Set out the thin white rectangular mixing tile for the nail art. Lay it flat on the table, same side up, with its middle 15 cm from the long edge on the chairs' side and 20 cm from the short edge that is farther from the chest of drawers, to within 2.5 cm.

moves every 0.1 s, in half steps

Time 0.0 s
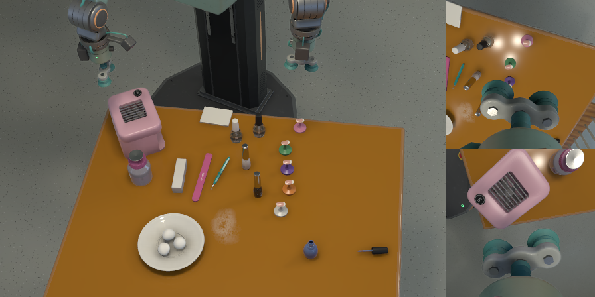C552 R404819560502600497490498400040e378743627 L521816558495600496599504484040e477721603

hold
Le508494506
Le521486515
Le530482524
L496500502500504500500
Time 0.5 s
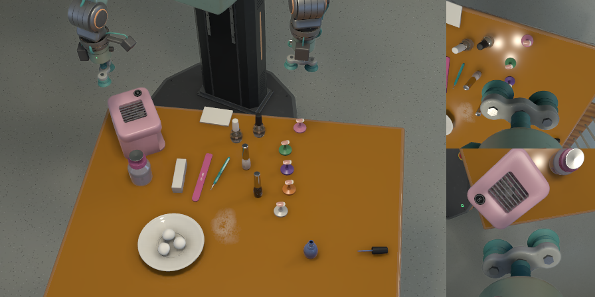C552 R404819560502600497490498400040e378743627 L521816558495600496599505484040e481718605

L489502505500512500500e502496511
L474508508500528497500e483500510
L459514512498544496500
R499500502 L447518516499558494500
L440522518499568494500
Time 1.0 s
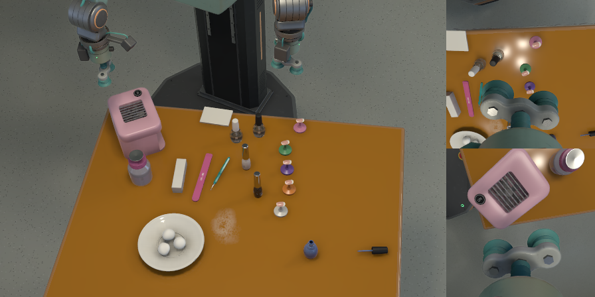C552 R404819560502600498490498400040e378743627 L511820561497600497586501449040e476719608

L437526519501574496500e462510519
L436528520500574497500e480502525
L436530520500574497500e490498525
L438532521500576497500e498494520
L439534520501576498500e506494512
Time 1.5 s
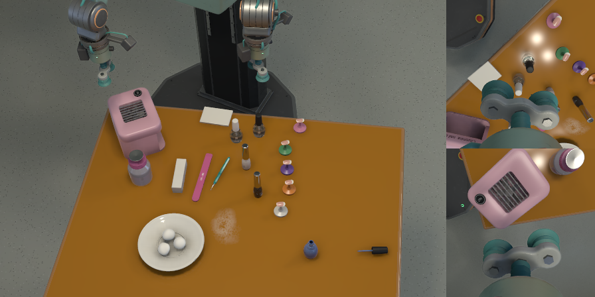C552 R404819560502600497490498400040e378743627 L494828566500600499532499405040e469720614

L440536518501574498500e506496505
L441538517501574498500e516496495
L443540518500574500500e522494484
L445544517500574500500e518500471
L449548515500574500500e501510464
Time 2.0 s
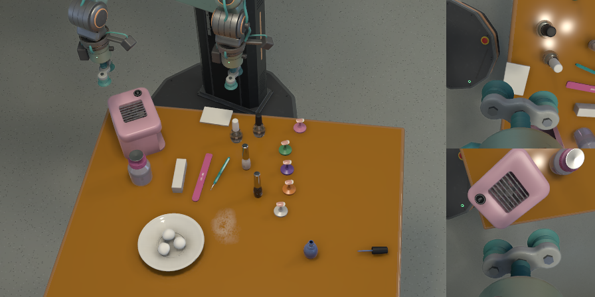C552 R404819560502600497490498400040e378743627 L479839571501600500464501407040e473719612

L452552515500574500500e497516456
L455554514499574502500e491522451
L459558512499576502500e480530449
L466562510500576500500e485536439
L473564510500574500500e481542437
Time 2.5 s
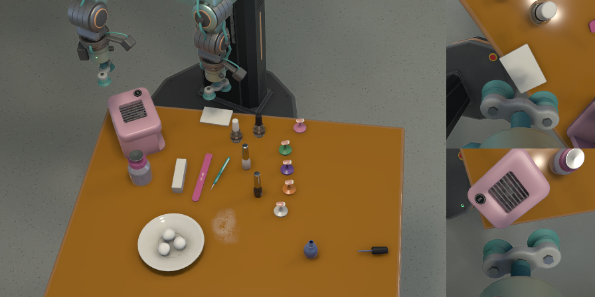C552 R404819560502600497490498400040e378743628 L469855574501600500412501452040e469726598

L478566506499572502500e468548445
L485560504499564502500e466550455
L492550504499552502500e471544464
L496536502499538502500e480532473
L499522502500526500500e488520482
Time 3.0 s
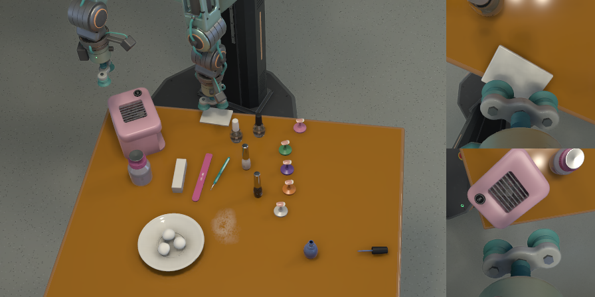C552 R404819560502600497490498400040e378743628 L466869575500600500400500499040e461738587

L500512500500514500500
L500504500
hold
hold
L500500500
L503508500
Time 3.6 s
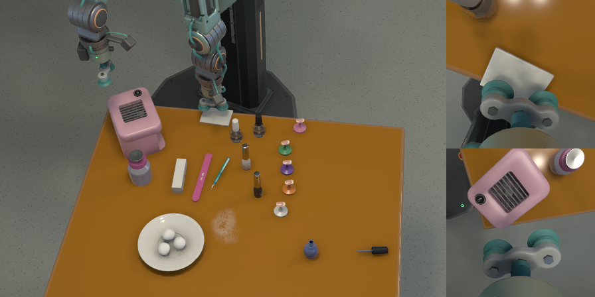C552 R404819560502600497490498400040e378743627 L466870575500600500400500503040e461739585

L507518497
L508528496500502500500
L508536496
L504534498
L500528500
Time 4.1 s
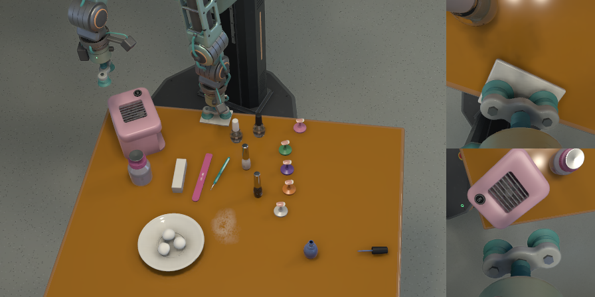C552 R404819560502600497490498400040e378743627 L467878574500600500400500504040e459746579

L500518500
L500510500
hold
hold
L500502500500500500460
